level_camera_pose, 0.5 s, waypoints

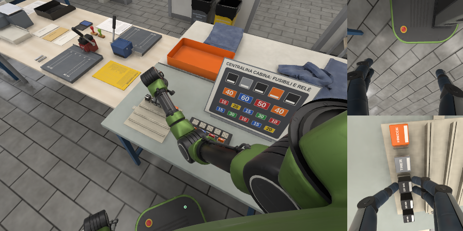R -70 719 575, -3 100 -6, -48 -7 -88, 26, tips 0 -21 146, 12 21 147, -12 22 147. L -271 936 -69, -3 100 3, 24 4 -97, 126, tips 0 75 145, 12 -74 147, -12 -74 147. Base. Head -21 56. Camera 1566, 0 83 56, 100 0 0
R482680394497600494452493412026t500500500i500500500m500500500 L432734233497600503524504403126t500500500i500500500m500500500 B500500500 E500500

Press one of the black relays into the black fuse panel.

R483679394497600494452493412007t500529485i500477491m500477491
